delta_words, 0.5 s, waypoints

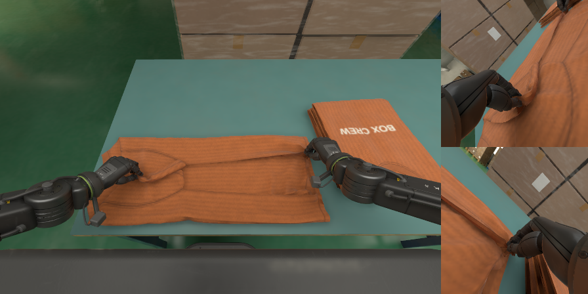R 277 517 300, -3 94 34, -8 -34 94, 0, tips 14 37 104, 18 43 106, 3 40 106, -11 38 102, -23 40 92. L -239 507 221, 17 95 27, -50 31 -81, 0, tips 12 -34 105, 18 -45 106, 3 -40 105, -11 -38 102, -23 -39 91. Base. Head 0 58. Camera 547, 0 85 53, 100 0 0

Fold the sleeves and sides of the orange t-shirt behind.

R right 1 up 1 near 4 tipaway 0 open 6t499491501i499508499m500511500r500513500l499512500 L left 1 up 1 near 4 tipaway 0 open 4t500505500i499495499m500490500r500490500l499489501 B500500500
